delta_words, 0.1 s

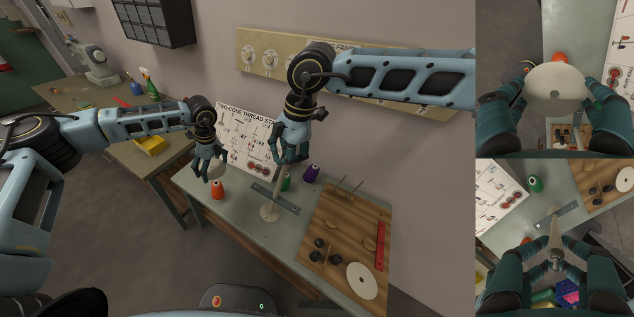R 124 315 292, 0 100 0, 43 0 -90, 12, tips 19 -13 130, 19 15 131, -19 5 128, -19 -5 128. L -92 439 360, 0 100 0, 57 0 82, 86, tips 19 51 132, 19 -51 132, -19 -52 132, -19 51 132. Base. Camera 675, 0 74 68, 100 0 0

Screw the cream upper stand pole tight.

R left 2 away 4 cw 18 tipright 1 close 12t500525486i500464477m500473481r500527481 L up 1 near 1 tipaway 0 close 15t499485501i502521500m502525500r502478500 B500500500
